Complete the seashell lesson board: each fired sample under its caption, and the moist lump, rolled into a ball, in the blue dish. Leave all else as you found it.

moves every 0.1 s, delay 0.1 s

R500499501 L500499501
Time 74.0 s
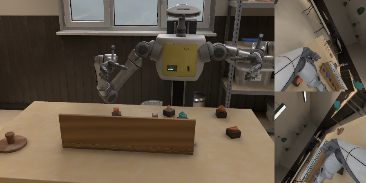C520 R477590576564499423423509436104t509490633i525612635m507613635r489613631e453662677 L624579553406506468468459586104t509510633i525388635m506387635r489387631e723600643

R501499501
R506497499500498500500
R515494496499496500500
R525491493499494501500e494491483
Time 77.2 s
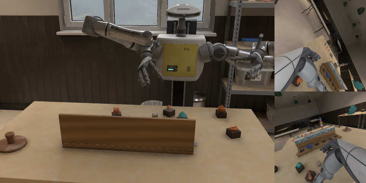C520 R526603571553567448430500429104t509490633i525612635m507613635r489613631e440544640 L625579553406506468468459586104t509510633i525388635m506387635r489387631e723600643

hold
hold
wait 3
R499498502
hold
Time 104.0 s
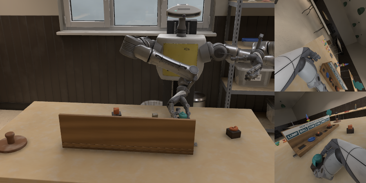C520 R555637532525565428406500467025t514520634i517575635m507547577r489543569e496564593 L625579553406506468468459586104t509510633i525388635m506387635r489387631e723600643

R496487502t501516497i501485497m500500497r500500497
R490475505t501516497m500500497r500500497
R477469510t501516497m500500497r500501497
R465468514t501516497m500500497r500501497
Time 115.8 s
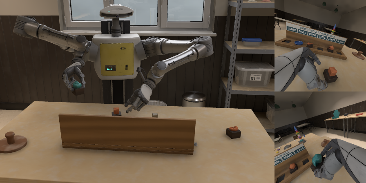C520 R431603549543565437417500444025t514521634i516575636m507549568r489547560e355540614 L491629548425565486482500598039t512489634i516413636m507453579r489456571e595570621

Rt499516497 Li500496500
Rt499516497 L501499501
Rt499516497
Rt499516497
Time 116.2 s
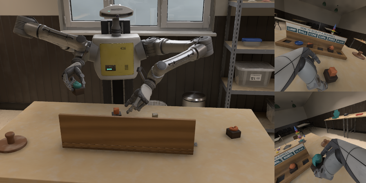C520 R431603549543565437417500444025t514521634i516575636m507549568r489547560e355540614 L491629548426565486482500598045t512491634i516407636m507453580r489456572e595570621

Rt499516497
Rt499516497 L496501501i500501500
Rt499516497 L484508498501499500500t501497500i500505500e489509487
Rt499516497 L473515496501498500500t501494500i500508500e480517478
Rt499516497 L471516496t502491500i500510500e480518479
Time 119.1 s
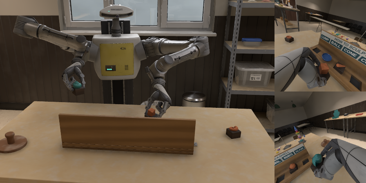C520 R431603549543565437417500444025t514521634i516575636m507549568r489547560e355540614 L522625516450572452421485560026t514480634i516426635m507451568r489454560e588569615

Rt499516497 L539495474503483500500t501484497
Rt499516497 L539496474503483499500t501484497
Rt499516497 L536498472504483499500t501484497
Rt499516497 L531501470504483499500t500484497
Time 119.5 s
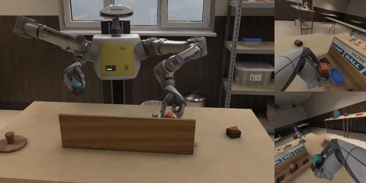C520 R431603549543565437417500444025t514521634i516575636m507549568r489547560e355540614 L539623504463575446409482537026t514480634i516426635m507451568r489454560e584569612

Rt499516497 L522503469504483499500t500484497
Rt499516497 L513505472503485499500t500484497
Rt499516497 L504505479502488499500t500484497
Rt499516497 L500505486501491499500t500484497
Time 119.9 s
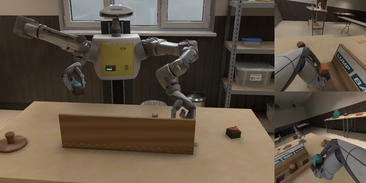C520 R431603548543565437417500444025t514521634i516575636m507549568r489547560e355540614 L548626491476579444403480514026t514480634i516426635m507451568r489454560e571572604

Rt499516497 L499502493t500484497
Rt499516497 Lt500484497
Rt499516497 Lt500484497
Rt499516497 Lt500484497
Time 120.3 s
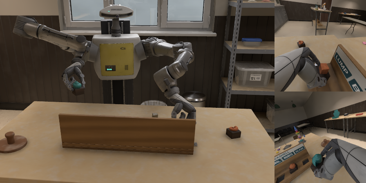C520 R431603549543565437417500444025t514521634i516575636m507549568r489547560e355540614 L548627488480580443402481508026t514480634i516426635m507451568r489454560e563573600

Rt499516497 L499500501t500484497
Rt499516497 L499504500t500484497
Rt499516497 L499507500500500501500t500484497
Rt499516497 L500506500t500484497
Rt499516497 L502502500t500484497
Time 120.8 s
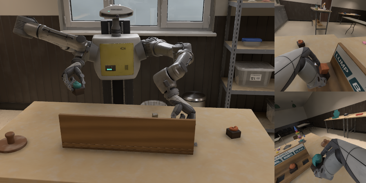C520 R431603549543565437417500444025t514521634i516575636m507549568r489547560e355540614 L548629487479580443402481508026t514480634i516426635m507451568r489454560e563575600

Rt499516497 L504499498t500484497
Rt499516497 L504499497499500499500t500484497
Rt499516497 L501501499496500497500t500484497
Rt499516497 L499504503493500495500t500484497i502514497
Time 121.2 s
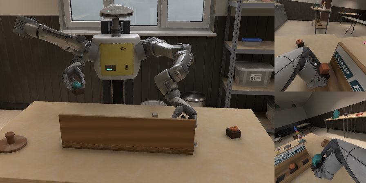C520 R431603549543565437417500444025t514521634i516575636m507549568r489547560e355540614 L549630486479579443402481508026t513481634i516426635m507451568r489454560e562576599

Rt499516497 L498506505490500493500t500484497
Rt500516497 L497508506488500491500t500484497
Rt500516497 L496510506487500491500t500484497
Rt500516497 L496509505489500492500t500482497
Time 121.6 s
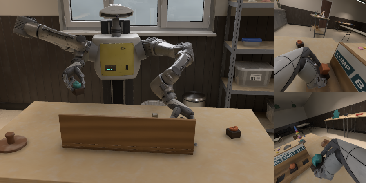C520 R431603549543565437417500444025t514521634i516575636m507549568r489547560e355540614 L548631487487572432401492510026t513481634i516427635m507451568r489454560e565575600

Rt500516497 L498504504494500496500t500482497
Rt500516497 L499501502498500499500t500483497
Rt500516497 Lt500484497
Rt500516497 Lt500484497
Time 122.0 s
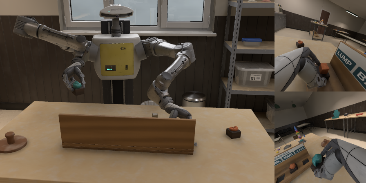C520 R431603549543565437417500444025t514521634i516575636m507549568r489547560e355540614 L548633488492566425401500511026t513481634i516426635m507451568r489454560e566575601

Rt500516497 Lt500488498i502510498
Rt500516497 Lt500497500i501503500
Rt500516497 L500499500t500501500i500499500
Rt500516497 L500498500
Rt500516497 L500495502t500501500
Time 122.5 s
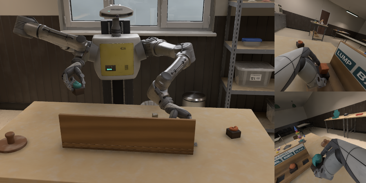C520 R431603549543565437417500444025t514521634i516575636m507549568r489547560e355540614 L548633488492566425401500511028t513482634i516424636m507451568r489454560e566575601

Rt500516497 L500486506t500501500i500499500
Rt500516497 L501476510499498500500t500503500i500497500
Rt500516497 L501471514t499506500i500491500m500501504r500501504
Rt500516497 L505470515500498500500t499508500i500488500m500501506r500501506
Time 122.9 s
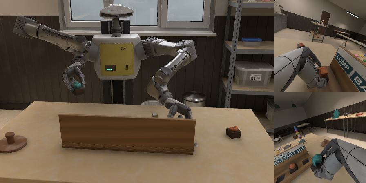C520 R431603549543565437417500444025t514521634i516575636m507549568r489547560e355540614 L548627491493565424400500509031t513484634i516422636m507451568r489454560e568572602

Rt500516497 L514475517500496500500t498510500i500487500m500500506r500501506
Rt500516497 L524481520500495500500t499506500m500500507r500501506
Rt500516497 L535490522500494500500t499502500m500500506r500501505
Rt500516497 L543496524500493500500t500499500m500501505r500501504
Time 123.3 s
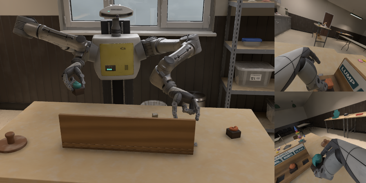C520 R431603549543565437417500444025t514521634i516575636m507549568r489547560e355540614 L555617498497565424400500504047t511494634i516408636m507452576r489456568e574565607

Rt500516497 L546500524500492500500t500498500r500501502e522494517
Rt500516497 L546500524499493500500e523497518
Rt500516497 L545499524499493500500e523499519
Rt500516497 L546500524500492499500t500499500
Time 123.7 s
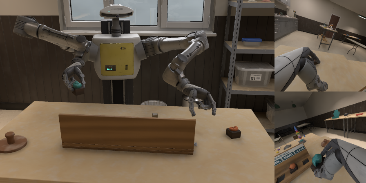C520 R431603549543565437417500444025t514521634i516575636m507549568r489547560e355540614 L573617506504564423400500494046t512492634i516407636m507453580r489457571e586562615

Rt500516497 L546502522500492499500
Rt500516497 L544507520500493500500
Rt500516497 L539516514499492500500
Rt500516497 L531524507499491500500
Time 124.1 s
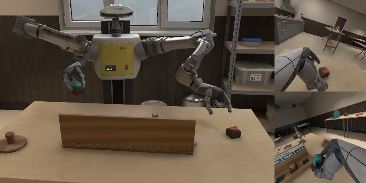C520 R431603549543565437417500444025t514521634i516575636m507549568r489547560e355540614 L596619516514564424402500482045t512492634i516407636m507453580r489457571e595562624

Rt500516497 L518525500499493500500
Rt500516497 L507520497500495499500
Rt500516497 L501510498
Rt500516497
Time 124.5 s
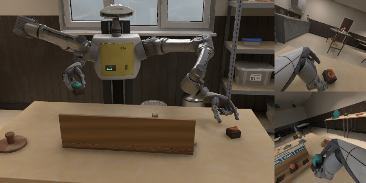C520 R431603548543565437417500444025t514521634i516575636m507549568r489547560e355540614 L603629516521563425404500473045t512491634i516407636m507453580r489457571e595568622

Rt500516497
Rt500516497
Rt500516497
Rt500516497
Rt500516497
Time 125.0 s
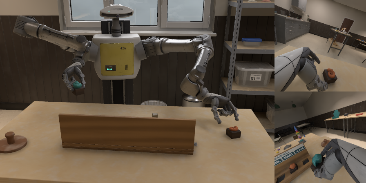C520 R431603549543565437417500444025t514521634i516575636m507549568r489547560e355540614 L603630516522563425404500473045t512491634i516407636m507453580r489457571e595568621

Rt500516497 L499498501
Rt500516497
Rt500516497
Rt500516497
Rt500516497 Lt500501500
Rt500516497 L502504493t500498500i500503500
Rt500516497 L506511480499499501500t501494500i500507500
Rt500516497 L507515474t501491500i500510500
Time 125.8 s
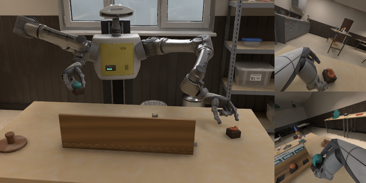C520 R431603549543565437417500444025t514521634i516575636m507549568r489547560e355540614 L603630515522563425404500473045t512492634i516407636m507453580r489457571e594569620

Rt500516497 L506514477500499500500t501490500i500511500
Rt500516497 L504508485t501491500i500511500
Rt500516497 L502503494t501493500i500506500
Rt500516497 L501500499499500500500t501493500i500506500
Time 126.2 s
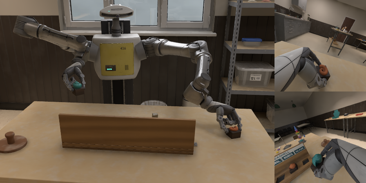C520 R431603548543565437417500444025t514521634i516575636m507549568r489547560e355540614 L606636504522563426404500471028t513481634i516420636m507453580r489457571e587576613

Rt500516497 Lt500501500i501505499
Rt500516497 Lt500496499i502511498m500500498r500500498
Rt500516497 Lt500489498i502516496m500500496r500500497
Rt500516497 Lt501486497r500500497
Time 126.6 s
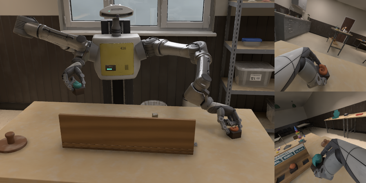C520 R431603549543565437417500444025t514521634i516575636m507549568r489547560e355540614 L607636504522563425404499471026t513481634i517424635m507453579r489457571e587576613

Rt500516497 Lt501483497i501516496m500500497r500500497
Rt500516497 Lt501483497m500500497r500500497
R501502496501502499500t500516497 L499492503t501484497m500500497r500500497
R504506487502506499500t500516497 L499482505500501500500t501484497m500500497r500499497
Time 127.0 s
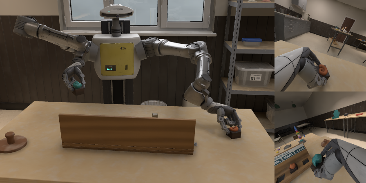C520 R431603549543565437417500444025t514521634i516575636m507549568r489547560e355540614 L606637504522563425404499471024t514480634i516425635m507453575r489457567e587576613

R507510477504510498500t500516497 L499473514500502500500t501484497m500500497r500499497
R510513470505513497500t500516497i502485496 L498469525500503500500t501484497m500500497r500499497
R511515466505515497500t500516497 L497468535500503500500t501484497m500500497r500499497
R511517464506516497500t500516497 L496471541500503500500t501484497m500499498
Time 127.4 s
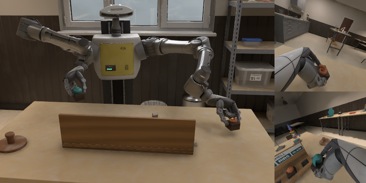C520 R434608539536567435410506456025t514521634i516575636m507549568r489547560e363543606 L606627509520563425404500474024t514480634i516425635m507453571r489456563e593569619

R511518462506516497500t500516497 L495475544500503500500t501484497m500499498r500499499
R511518460506516497500t500516497 L495476544500503500500t501484497m500499499r500498499
R510518459505516497500t500516497 L495477543t501484497m500499499e517482533
R508518459505516497500t500516497 L495478541501502500500t501484497e514483532
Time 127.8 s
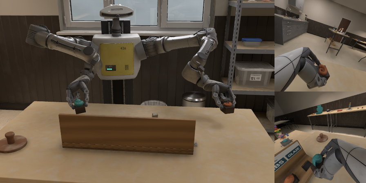C520 R438616522523572435403513479025t514521634i517575635m507549568r489547560e379551594 L604616527517562424402500478025t514480634i516425635m507452568r489454561e604560635

R505517463505515497500t500516497 L495482535501502500500t501484497
R503515467505514497500t500516497 L497487526501502500500t501484497
R501511474504512497500t500516497 L498491516t501484497
R499508482503509498500t500516497 L498496507t501484497
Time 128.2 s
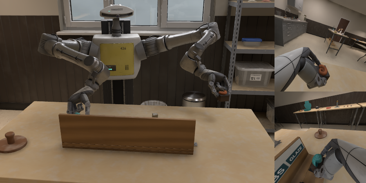C520 R440624505512577437402518503025t514521634i517575635m507549568r489547560e395560587 L603609542515563424402500481025t514480634i516425635m507451568r489453560e610554647

R498503490501506499500t500516497 Lt501484497
R498500496t500516497 Lt501484497
R498499500t500516497 Lt501484497
Rt500516497 Lt501484497
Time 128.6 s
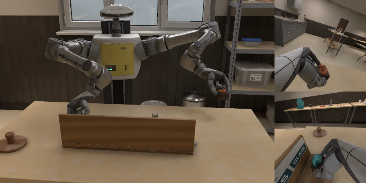C520 R440627500507579439403519514025t514521634i517575635m507549568r489547560e402564585 L603609543514563424402500481025t514480634i516425635m507451568r489453560e610554649

Rt500516497 Lt501484497
R498501501t500516497 Lt501484497
R497505500500500499500t500516497 Lt501484497
R497506500t500516497 Lt501484497
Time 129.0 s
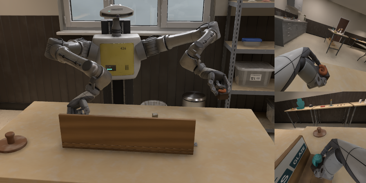C520 R440627500507579439403519513025t514521634i517575635m507549568r489547560e402565585 L603608543515563424402500481025t514480634i516425635m507451568r489453560e610554649

R497503500t500516497 Lt501484497
R496501499t500516497 Lt501484497
R494499497t500516497 Lt501484497
R495500498498500502500t500516497 Lt501484497
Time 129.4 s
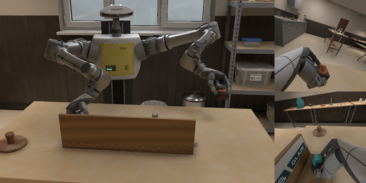C520 R439629499508579439403520513025t514521634i517575635m507549568r489547560e401566585 L603608543515563424402500481025t514480634i516425635m507451568r489453560e610554649

R499502501495500505500t500516497 Lt501484497
R502505504492500508500t501516497 Lt501484497
R503507505490500510500t501516497i502487497 Lt501484497
R503508505489500511500t501516497 Lt500484497
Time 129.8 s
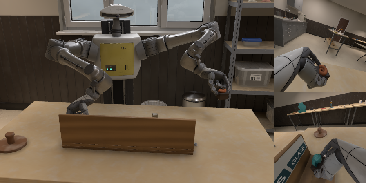C520 R439630499504576435402516512026t514520634i517574635m507549568r489547560e403566584 L603608544515563424402500481025t514480634i516425635m507451568r489453560e610554649

R504509505490501511500t500516497i501487497 Lt500484497
R503507504493501508500t501517497 Lt500484497
Rt501518497 L499498501t500484497
Rt501517497 Lt500484497
